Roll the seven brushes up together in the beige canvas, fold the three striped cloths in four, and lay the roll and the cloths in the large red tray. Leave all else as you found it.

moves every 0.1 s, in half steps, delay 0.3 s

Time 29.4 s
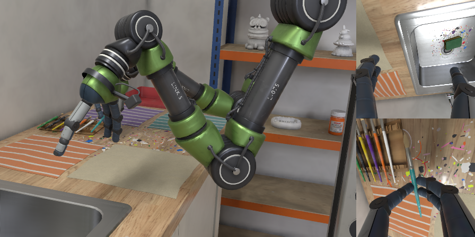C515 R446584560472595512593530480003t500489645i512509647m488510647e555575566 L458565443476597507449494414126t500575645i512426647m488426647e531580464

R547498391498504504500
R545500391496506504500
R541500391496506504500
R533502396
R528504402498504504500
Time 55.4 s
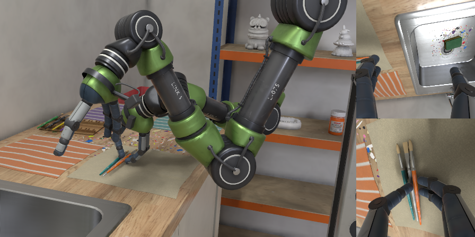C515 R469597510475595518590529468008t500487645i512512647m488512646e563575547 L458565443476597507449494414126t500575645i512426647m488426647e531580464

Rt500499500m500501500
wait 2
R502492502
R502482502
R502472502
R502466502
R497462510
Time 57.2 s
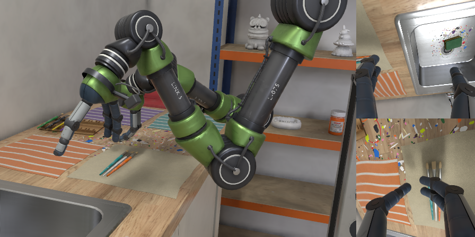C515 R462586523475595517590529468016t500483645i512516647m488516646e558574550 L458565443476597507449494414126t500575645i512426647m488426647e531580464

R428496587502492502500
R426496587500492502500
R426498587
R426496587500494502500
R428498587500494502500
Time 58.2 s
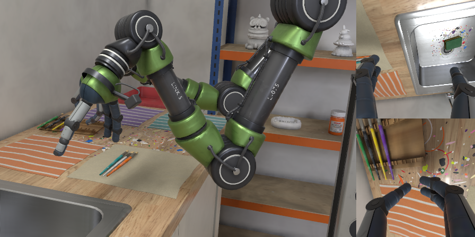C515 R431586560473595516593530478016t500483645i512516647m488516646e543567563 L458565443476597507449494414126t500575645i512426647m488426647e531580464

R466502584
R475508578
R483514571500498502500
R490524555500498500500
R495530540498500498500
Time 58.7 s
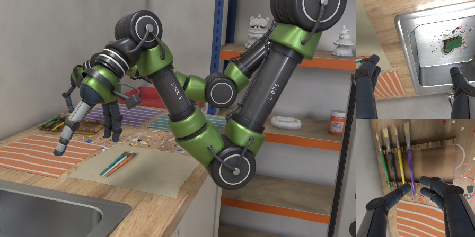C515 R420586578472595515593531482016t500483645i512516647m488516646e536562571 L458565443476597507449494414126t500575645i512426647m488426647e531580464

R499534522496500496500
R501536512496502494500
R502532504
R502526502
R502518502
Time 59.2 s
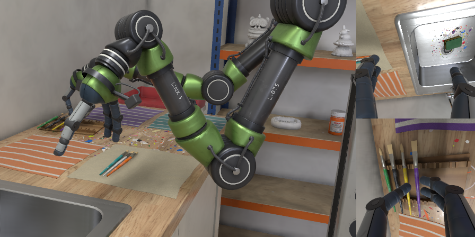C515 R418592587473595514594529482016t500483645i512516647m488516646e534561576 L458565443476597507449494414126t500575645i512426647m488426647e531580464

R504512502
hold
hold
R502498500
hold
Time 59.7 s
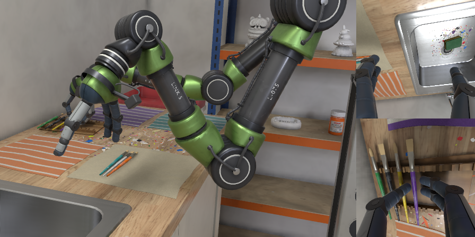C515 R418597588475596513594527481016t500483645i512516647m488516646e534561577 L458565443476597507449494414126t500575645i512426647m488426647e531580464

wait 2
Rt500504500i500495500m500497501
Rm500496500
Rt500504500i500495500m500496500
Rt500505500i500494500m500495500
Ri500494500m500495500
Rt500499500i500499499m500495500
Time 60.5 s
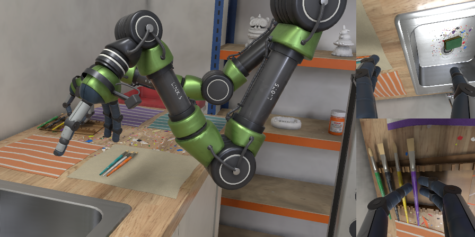C515 R418597588475596513594527481009t500486645i512512647m488513647e534561577 L458565443476597507449494414126t500575645i512426647m488426647e531580464

Rt500502499i500497498m500499499
Rt500507497i500495497m500497498
Rt500511495i500492497m500496497
Rt500511495m500494497
Rt500510496i500492497
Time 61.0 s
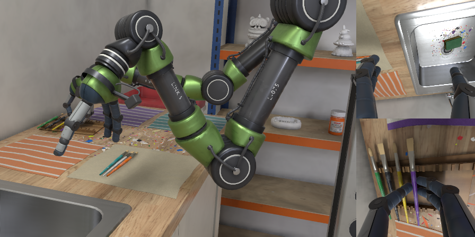C515 R418597588475596513594527481006t500486646i512510647m488510647e534561577 L458565443476597507449494414126t500575645i512426647m488426647e531580464

hold
Rm500493498
hold
hold
R502494502
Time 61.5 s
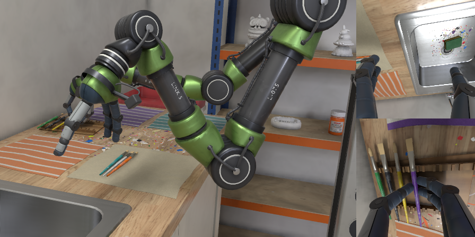C515 R418597588475596513594527481004t500489645i512510647m488510646e534561577 L458565443476597507449494414126t500575645i512426647m488426647e531580464

R504488502500498502500
R504476502502498504500
R504466500504500506500
R507458489504500506500
R510454475
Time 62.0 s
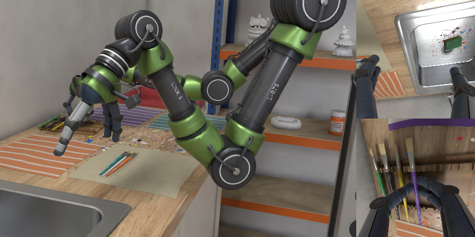C515 R417596588475596513594528481004t500489645i512510647m488510646e534561577 L458565443476597507449494414126t500575645i512426647m488426647e531580464

R519458453
R528464434
R539476417
R550486408498502500500
R562494406496502500500
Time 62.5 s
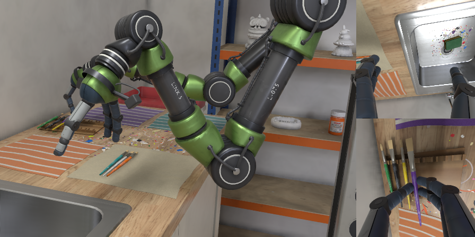C515 R419588584471595515593531482004t500489645i512510647m488510646e535562575 L458565443476597507449494414126t500575645i512426647m488426647e531580464

R570498407494504500500
R576498411494504500500
R580500412494504500500
R583500416
R585502418496504498500
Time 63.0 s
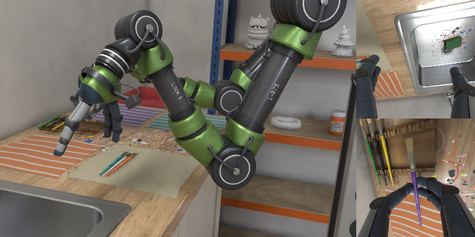C515 R430585564471595514593531480004t500489645i512510647m488510646e542567567 L458565443476597507449494414126t500575645i512426647m488426647e531580464

R585500418494504498500
R585500418
R585502418494504500500
R585504416
R580504414494504500500
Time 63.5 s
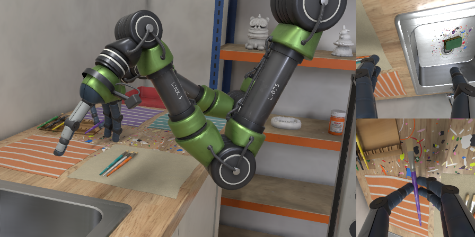C515 R447586546471595511592531477004t500489645i512510647m488510646e553573561 L458565443476597507449494414126t500575645i512426647m488426647e531580464

R576502413
R570504413494504498500
R561506416t500509497m500492497
R547510423496502500500
R535516431498502500500
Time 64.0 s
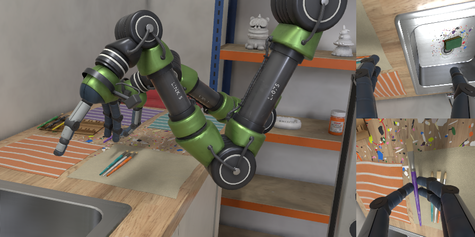C515 R463587528471595509592530474004t500489645i512510647m488510646e563577557 L458565443476597507449494414126t500575645i512426647m488426647e531580464

R526522444
R517526455
R512522467
R509516477
R505508488498500500500
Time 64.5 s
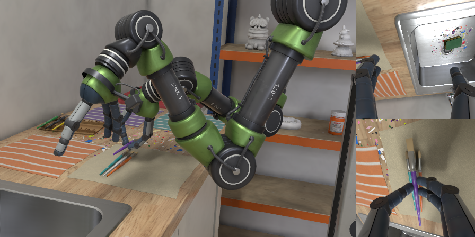C515 R471590513471595508591530472004t500489645i512510647m488510646e566578552 L458565443476597507449494414126t500575645i512426647m488426647e531580464

hold
hold
hold
R502508502504502498500
R502516500510506497500
R502520500512508497500
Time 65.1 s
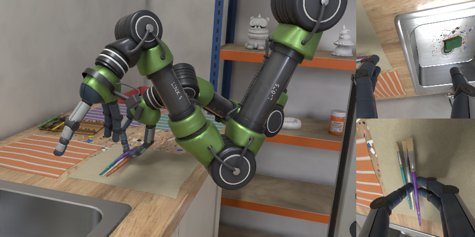C515 R472593509471596507591529472004t500489645i512510647m488510646e567577550 L458565443476597507449494414126t500575645i512426647m488426647e531580464

R502518498512508497500
R502514500510506497500
R502510500
hold
hold
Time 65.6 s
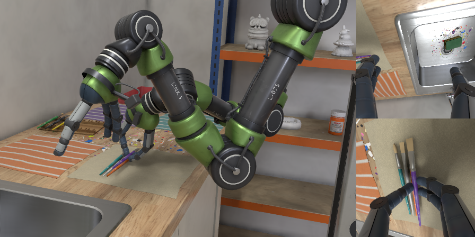C515 R472596509473595513591530470004t500489645i512510647m488510646e566577548 L458565443476597507449494414126t500575645i512426647m488426647e531580464

hold
Rt500507497i500494498m500494497
Rt500502499i500498499m500498499
Rt500499500i500501500m500501500
Rt500498500i500502500m500502500
Rt500497500i500503500m500504500
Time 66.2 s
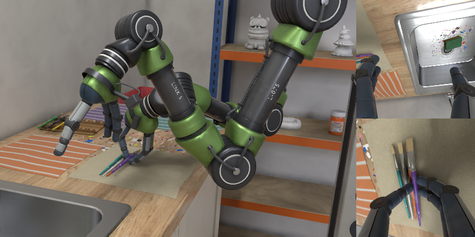C515 R472597509474595516590529469004t500489645i512510647m488510646e565576547 L458565443476597507449494414126t500575645i512426647m488426647e531580464

Rt500496500i500504500m500504500
Ri500504500m500504500
hold
hold
hold
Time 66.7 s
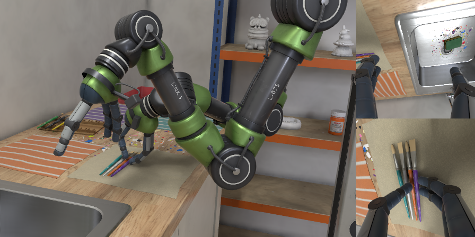C515 R472597509474595516590529469011t500485646i512513647m488513646e565576547 L458565443476597507449494414126t500575645i512426647m488426647e531580464

R502492502
R502484502
R502472502
R502466502
R499462510
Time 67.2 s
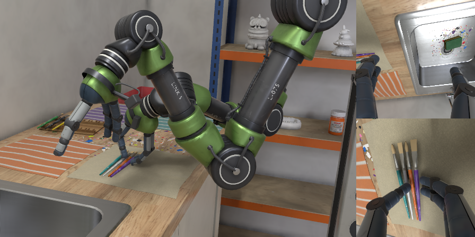C515 R472597509474595516590529469016t500483646i512516647m488516646e565576547 L458565443476597507449494414126t500575645i512426647m488426647e531580464

R493462520
R486464535
R479470549
R470476560
R465482569
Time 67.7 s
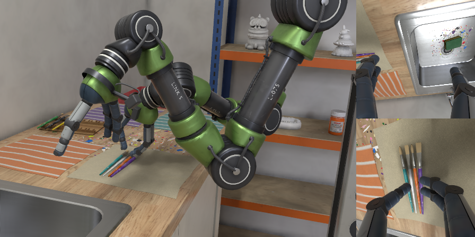C515 R472591510474595516590529469016t500483646i512516647m488516646e564575547 L458565443476597507449494414126t500575645i512426647m488426647e531580464

R455488575502498500500
R449492578
R439494580502496502500
R431496583500494502500
R425496583500494502500
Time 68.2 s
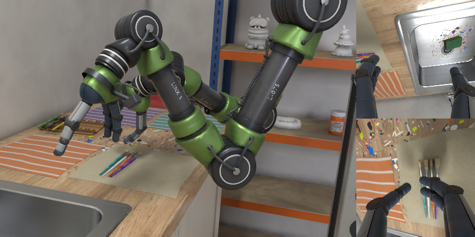C515 R466586521475595516591529469016t500483646i512516647m488516646e561575551 L458565443476597507449494414126t500575645i512426647m488426647e531580464

R423498581500494502500
R421498579502494502500
R419498578
R419498578502496502500
R419496578500494502500
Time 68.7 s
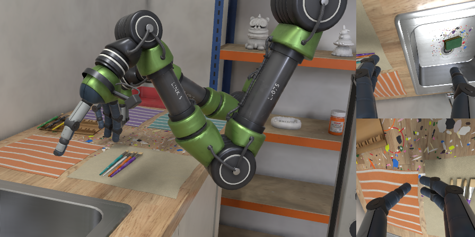C515 R452586537474595516592529473016t500483646i512516647m488516646e554573556 L458565443476597507449494414126t500575645i512426647m488426647e531580464

R419496580500494502500
R421496581500494502500
R423498583500494502500
R428498585502494502500
R436496586502494502500
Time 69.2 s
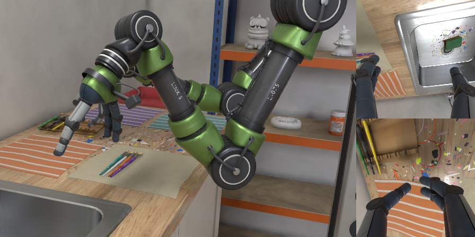C515 R433586554473595516593530477016t500483646i512516647m488516646e543567562 L458565443476597507449494414126t500575645i512426647m488426647e531580464

R444496586
R453498583500496502500
R463502581500496502500
R473506576
R483514569
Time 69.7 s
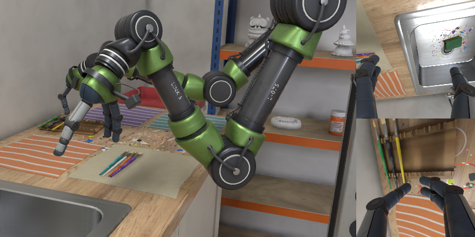C515 R418586572473595516593530481016t500483646i512516647m488516646e533559569 L458565443476597507449494414126t500575645i512426647m488426647e531580464

R490522555498500500500
R497532538498500498500
R499536522496500496500
R501536510496500496500
R502530504496500496500
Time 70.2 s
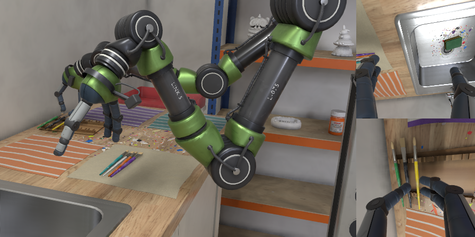C515 R411588586472595515594530482016t500483646i512516647m488516646e529555576 L458565443476597507449494414126t500575645i512426647m488426647e531580464

R504526502
R504518502
R502512502
hold
hold
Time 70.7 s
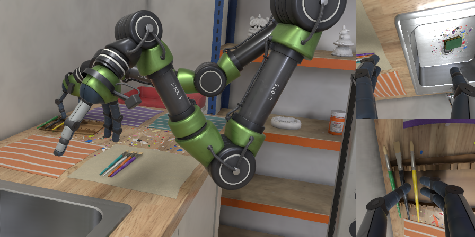C515 R411595589475596513594527482016t500483646i512516647m488516646e528554577 L458565443476597507449494414126t500575645i512426647m488426647e531580464

hold
Rt500505500i500495500m500496500
Ri500494500
Rt500506500m500496500
Rt500506500i500494500m500495500
Rt500506499i500494499
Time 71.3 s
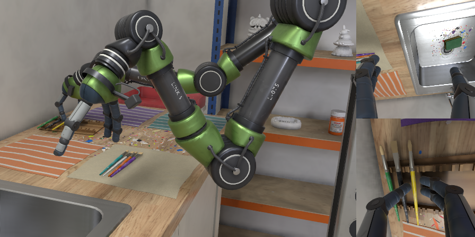C515 R411597589475596513594527482014t500484646i512515647m488515646e528554577 L458565443476597507449494414126t500575645i512426647m488426647e531580464

Rt500500499i500499499m500495500
Rt500505498i500496498m500498499
Rt500508496i500494497m500496498
Rt500512495i500491497m500495497
Rm500494497
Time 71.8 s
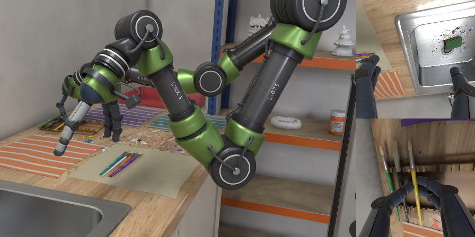C515 R411597589475596513594527482004t500489646i512510648m488510647e528554577 L458565443476597507449494414126t500575645i512426647m488426647e531580464

hold
Ri500491496m500493497
hold
hold
R504494500500500502500
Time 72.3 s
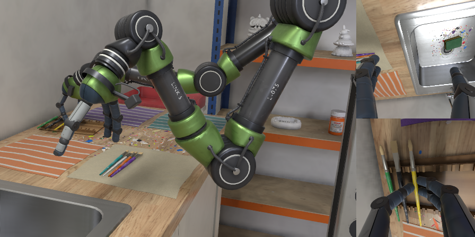C515 R411597589475596513594527482003t500490645i512510647m488510646e528554577 L458565443476597507449494414126t500575645i512426647m488426647e531580464

R504488500
R504480500502500504500
R504472500504500504500
R506464496504500506500
R507460489
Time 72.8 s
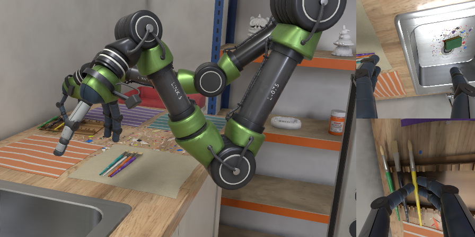C515 R411596589474596513594528482003t500490645i512509647m488510646e529555577 L458565443476597507449494414126t500575645i512426647m488426647e531580464

R512460475502500504500
R515464459
R524470442
R532478432
R543486423500502498500
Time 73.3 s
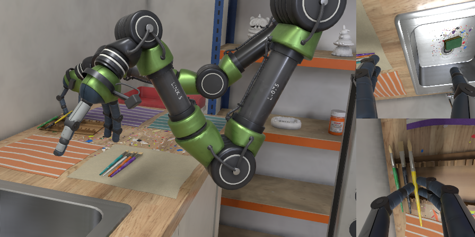C515 R412590587472595515593531482003t500490645i512509647m488510646e530556576 L458565443476597507449494414126t500575645i512426647m488426647e531580464

R553494418500504498500
R563496418
R571498419498504500500
R577498421498506500500
R581498422498506500500
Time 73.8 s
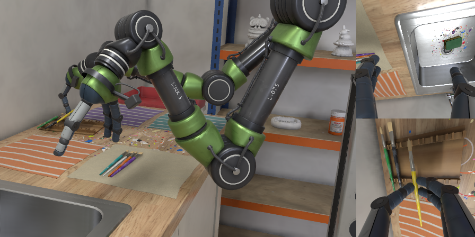C515 R418585573471595516593531482003t500490645i512509647m488510646e534560570 L458565443476597507449494414126t500575645i512426647m488426647e531580464

R585498426498506498500
R585500428498506498500
R587500428
R587500428498504498500
R587498428498504498500
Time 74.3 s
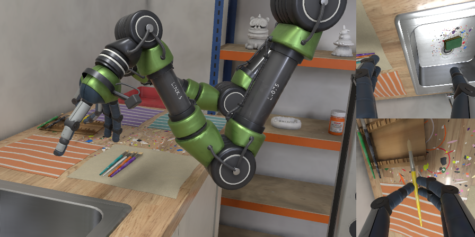C515 R433585556472595516592531478003t500490645i512509647m488510646e544568563 L458565443476597507449494414126t500575645i512426647m488426647e531580464

R585498428498506498500
R585500426
R583500426500506500500
R581500422500506500500
R577500421498506498500
